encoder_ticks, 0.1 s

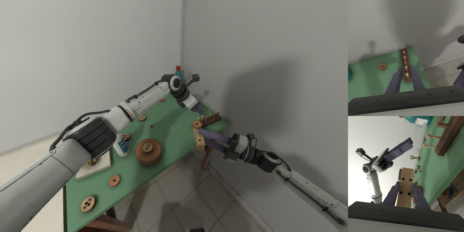R joints -9 48 -14 106 -36 36 -13, 458 -157 847, 55 84 0, 0 -1 -100, 43. L joints 73 -9 -63 44 74 -60 154, 614 -192 859, 22 -60 -77, -94 -34 0, 30. Torso joints 289. Base. Head -6 43. Camera 153 -8 1263, 73 -7 -68, -10 -100 0
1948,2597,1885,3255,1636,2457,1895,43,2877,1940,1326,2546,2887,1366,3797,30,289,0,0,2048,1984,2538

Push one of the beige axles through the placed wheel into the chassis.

1948,2597,1886,3255,1636,2458,1894,33,2869,1938,1325,2539,2885,1374,3789,30,289,0,0,2048,1983,2538
